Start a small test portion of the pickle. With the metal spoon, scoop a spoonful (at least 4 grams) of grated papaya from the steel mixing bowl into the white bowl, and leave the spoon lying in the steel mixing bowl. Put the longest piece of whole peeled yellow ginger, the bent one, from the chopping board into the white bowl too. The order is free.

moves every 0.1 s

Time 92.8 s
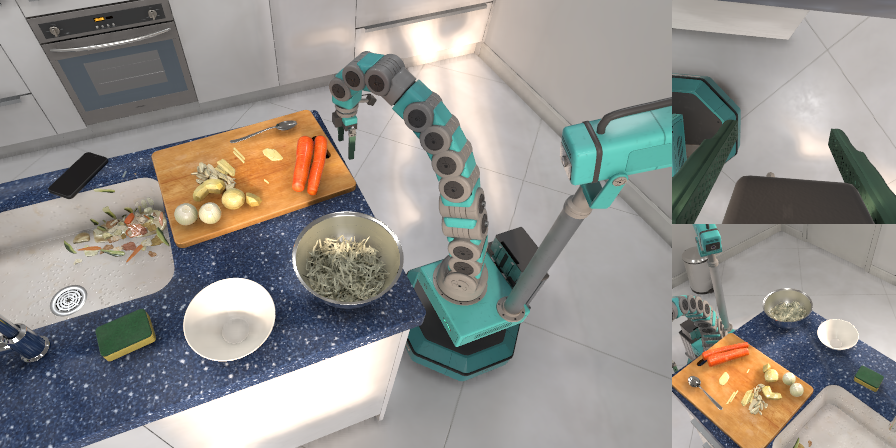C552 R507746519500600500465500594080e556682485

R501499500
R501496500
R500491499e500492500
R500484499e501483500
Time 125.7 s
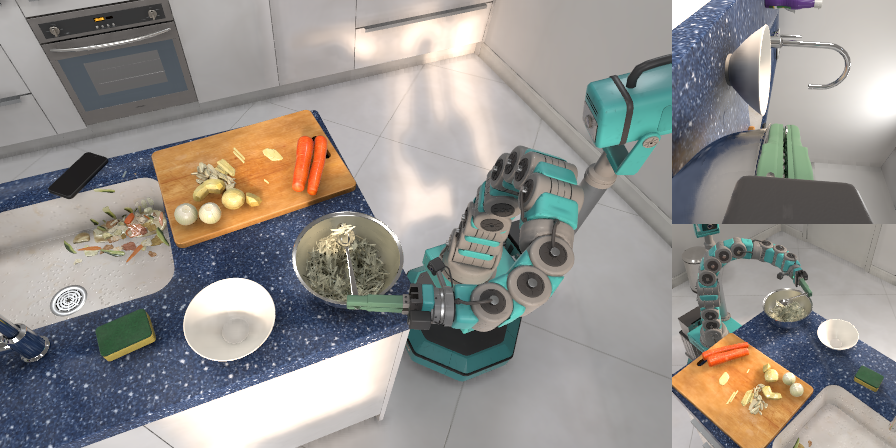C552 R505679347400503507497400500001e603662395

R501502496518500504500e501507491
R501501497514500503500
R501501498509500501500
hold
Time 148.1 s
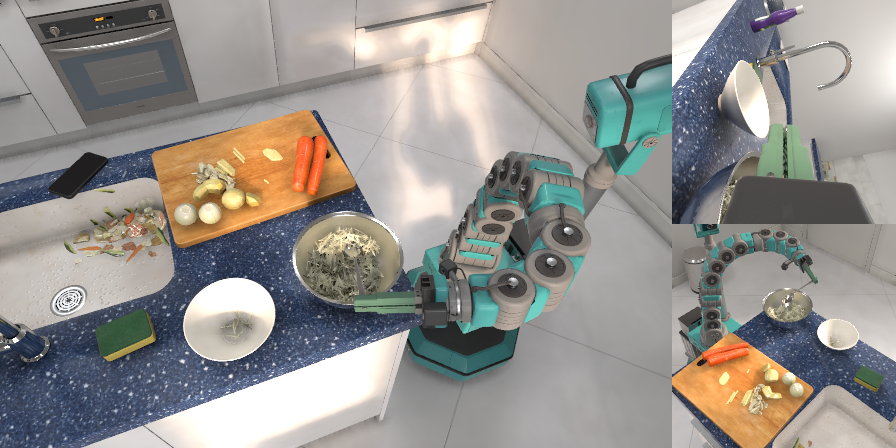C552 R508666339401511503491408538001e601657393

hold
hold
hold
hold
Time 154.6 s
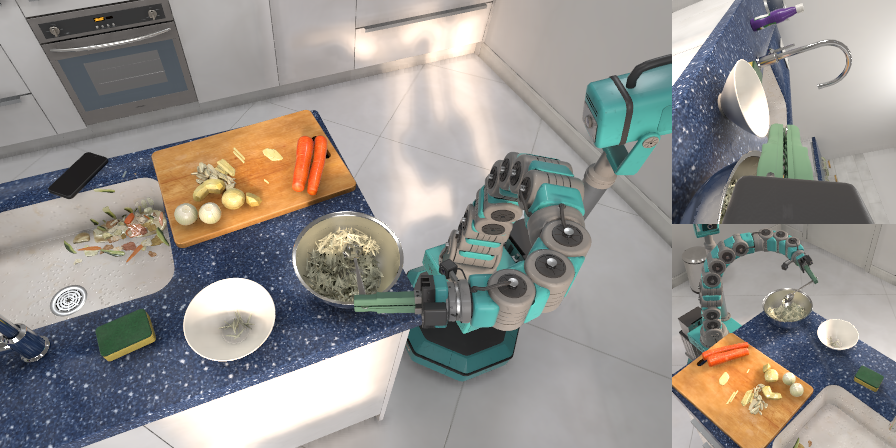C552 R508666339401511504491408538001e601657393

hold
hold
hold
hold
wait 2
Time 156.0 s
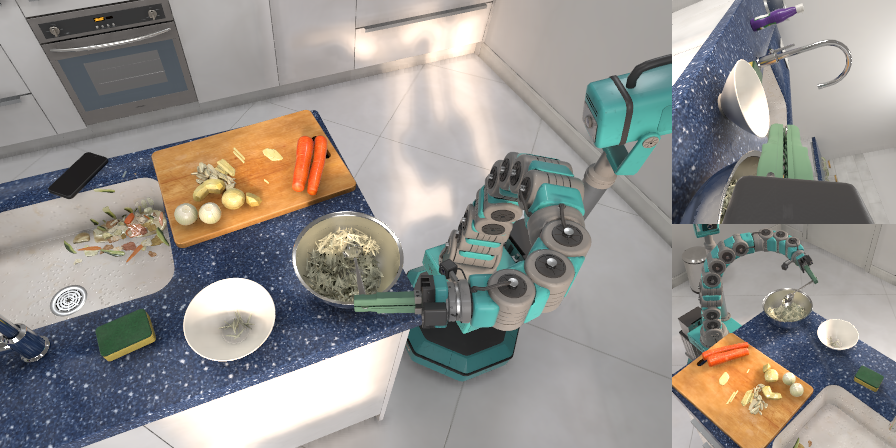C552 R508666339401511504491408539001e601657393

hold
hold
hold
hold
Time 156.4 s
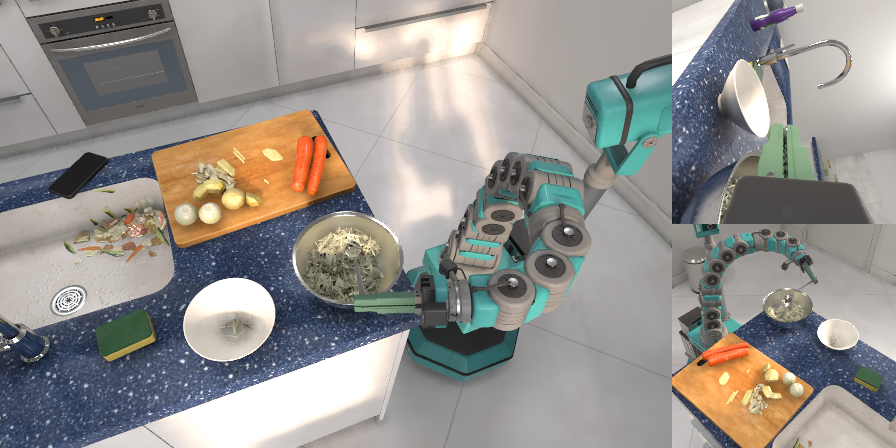C552 R508666339401511504491408539001e601657393

hold
hold
R498498501497500499500
R496498501493500499500
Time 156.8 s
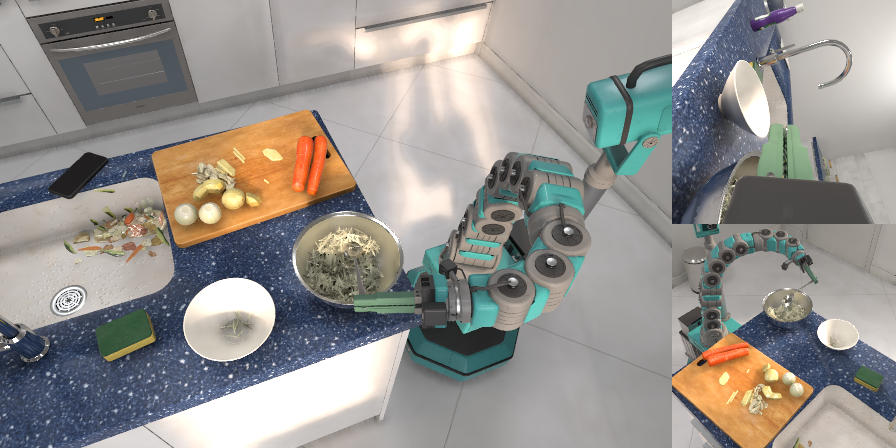C552 R507665339401512504490409540001e600657393

R492497501487500499500
R489497501481500498500
R487497501477500497500
R486497502476500497500
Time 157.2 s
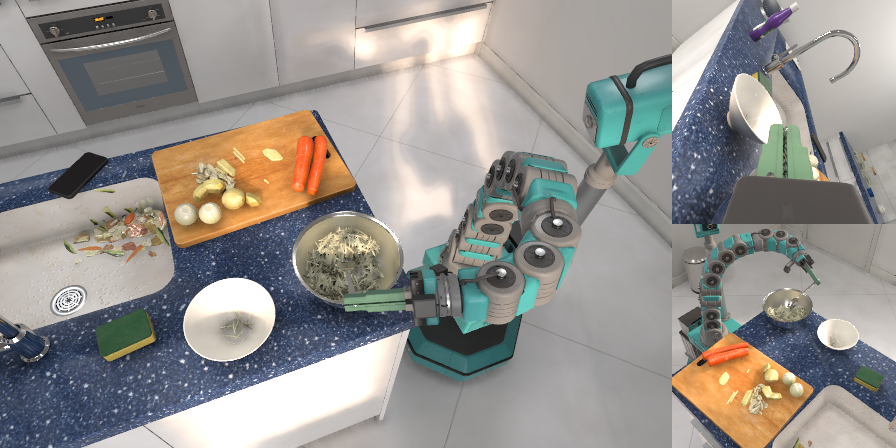C552 R503664339401516500488423563001e597656395

R488501503479500498500
R491507504485500498500
R494512506492500499500
R496515508e496502507
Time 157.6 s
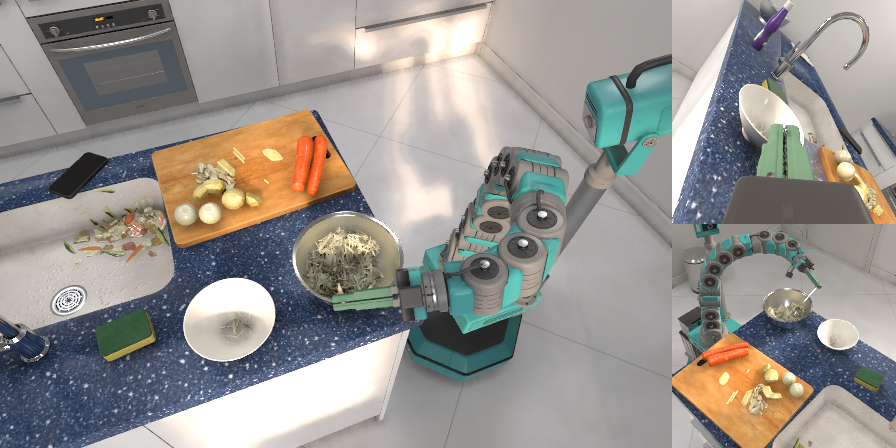C552 R499667340402518496486440579001e595655398

R499515508
R500514507502500500500
R499510507504500500500
R499508506505500500500
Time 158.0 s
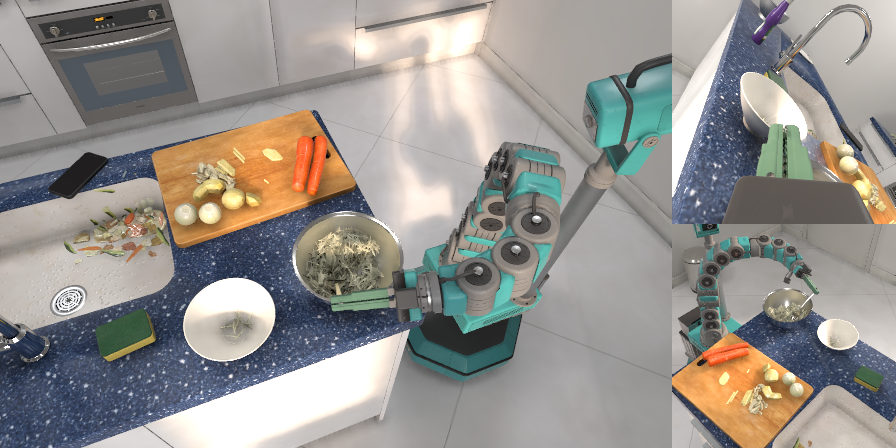C552 R498673343402517497487438577001e594656400

R499507506506500500500
R499506506506500500500
R499505506505500500500
R500505506505500501500
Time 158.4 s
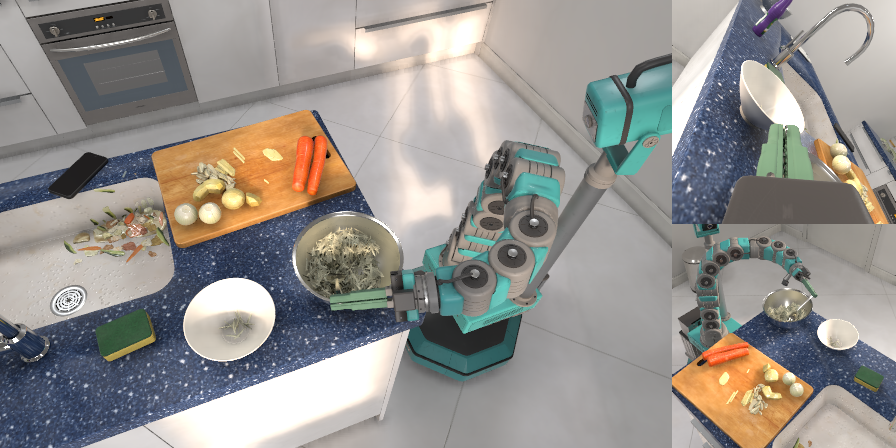C552 R498676345401517498487431572001e595657401

R500504506505500501500
R499502505505500500500
R499500505504499500500
R500500505503499500500
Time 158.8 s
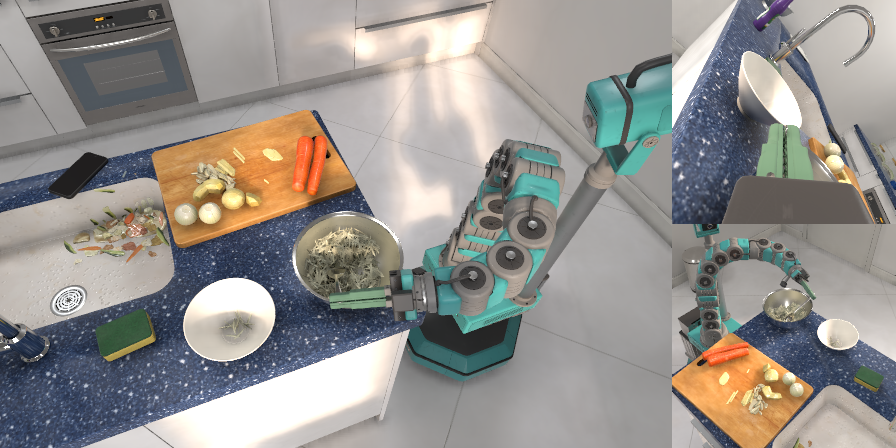C552 R497678347401516499487426566001e595657401

R500500505503499499500
R500500504503499498500
R500499504502499499500
R500499504502499499500
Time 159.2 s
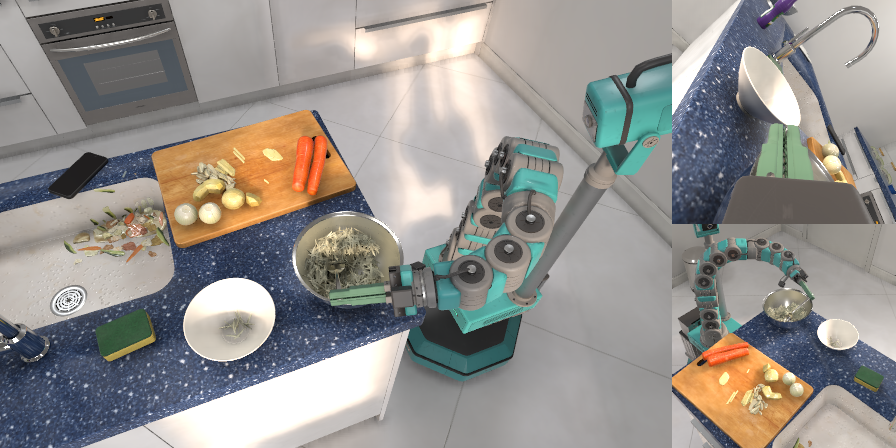C552 R497678348402518498485424564001e595657404

R500500503503499499500
R500500503503498498500
R500499502503498499500
R500499502503499499500
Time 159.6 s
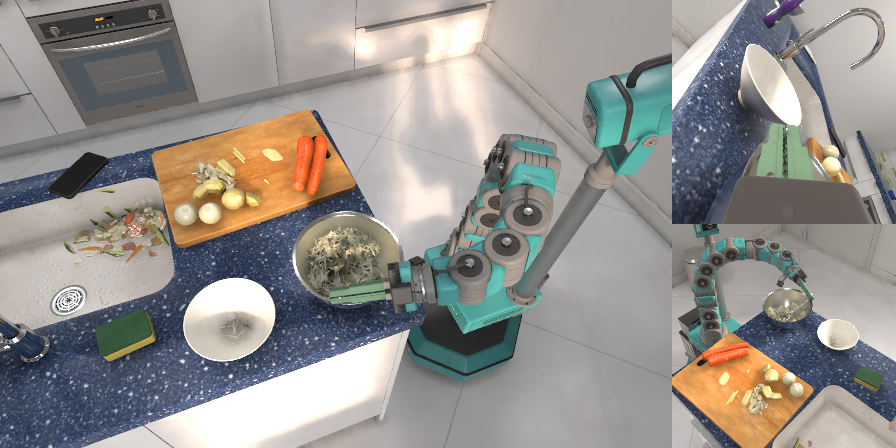C552 R497678349402520496482423561001e594656406

R500500501503499499500
R500499501503499499500
hold
R500499501501500500500
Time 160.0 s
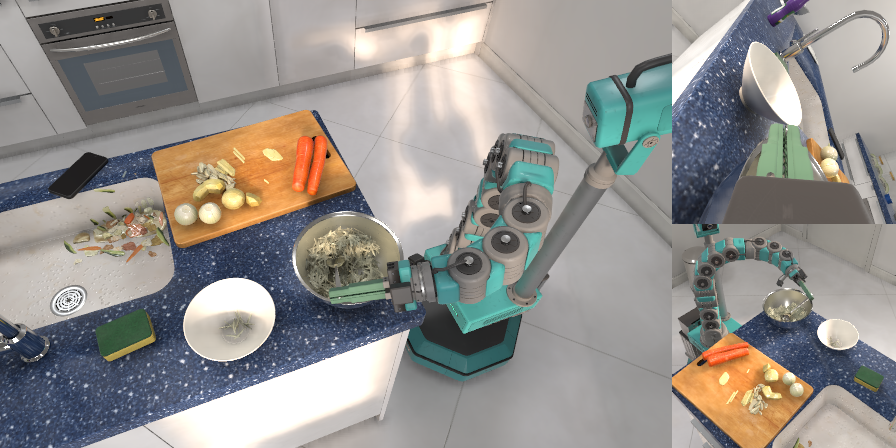C552 R497678349402522496480421558001e593656407

hold
hold
R501499501502500500500
R501499501503499500500
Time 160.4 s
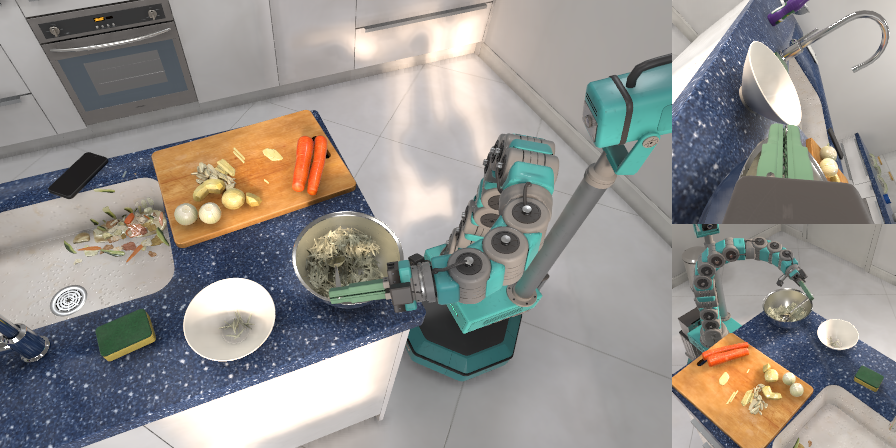C552 R497678349402522496480420556001e593656406

R500499501503499500500
R500499501503500500500
R500499501503500500500
hold
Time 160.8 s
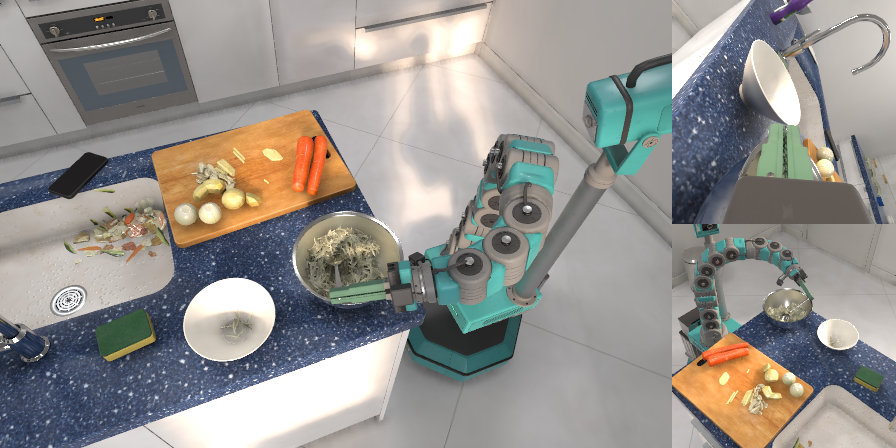C552 R497678349403522496479418553001e593655406

R500498501502500500500
R501499500503500500500
R501499500503500501500
R500499500503500501500
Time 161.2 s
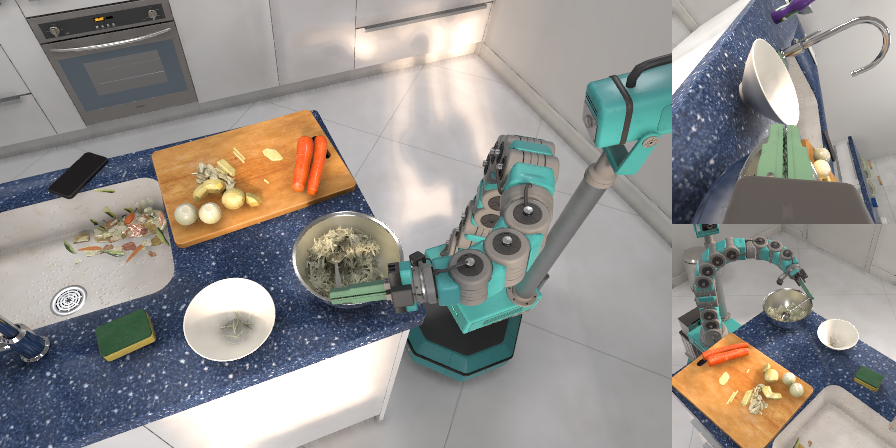C552 R498678349402522497480416550001e593656405

R500499500504500500500
R500499500504500500500
R500499500504500501500
R500500500504500501500
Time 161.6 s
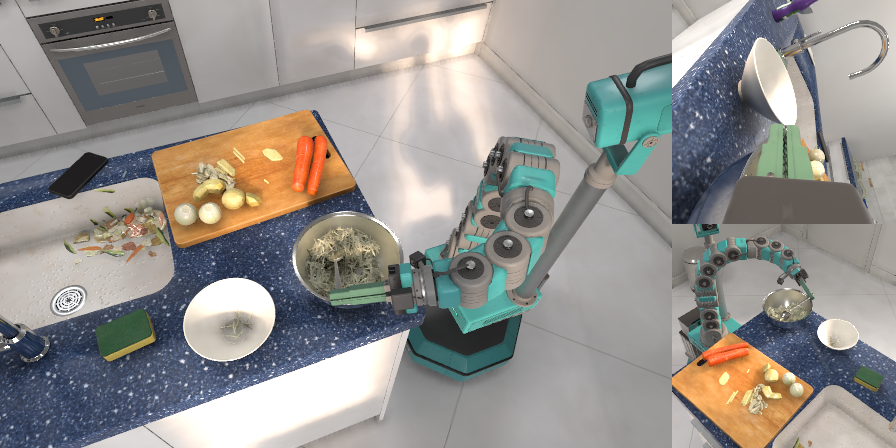C552 R498678348402521498480413545001e593656404

R501500500504500501500
R501499500503500501500
R500500500504500501500
R500500500505500501500
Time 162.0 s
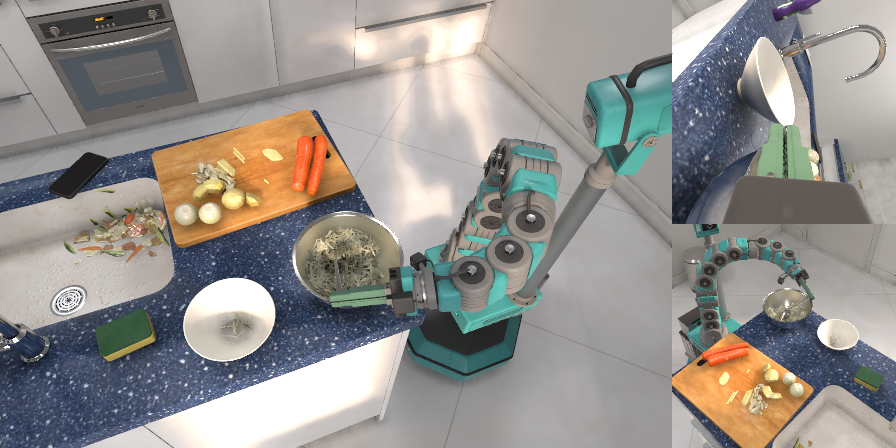C552 R498678348402520499481410540001e594657402

R500500500505501502500
R500501499506501503500
R500502498507501503500
R500501499507501503500e500505492
